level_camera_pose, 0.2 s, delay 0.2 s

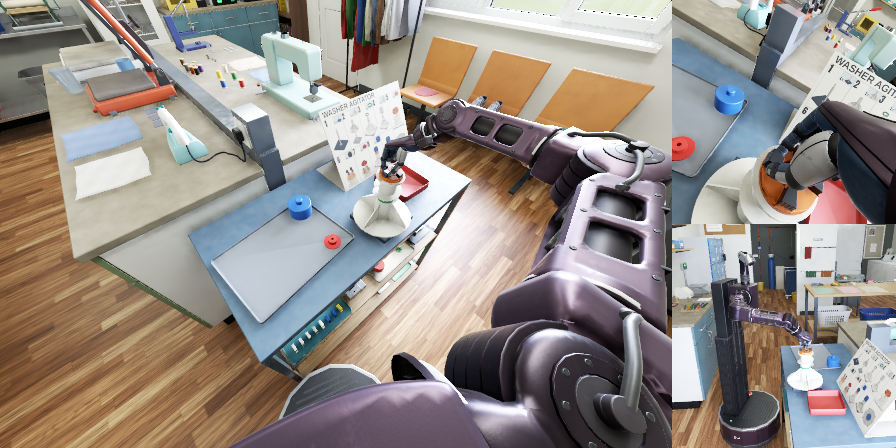R 143 396 502, -21 96 -17, -66 -1 75, 2, tips 13 29 104, 13 49 105, 6 38 54, -8 35 48, -18 35 44. Base. Head -22 51. Camera 1422, 0 78 62, 100 0 0
R536599376479596483434499575002t500500500i500500500m500500500r500500500l500500500 B500500500 E500500

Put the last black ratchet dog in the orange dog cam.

R536599376483598486434499575000t501508498i501492497m500499500r500499501
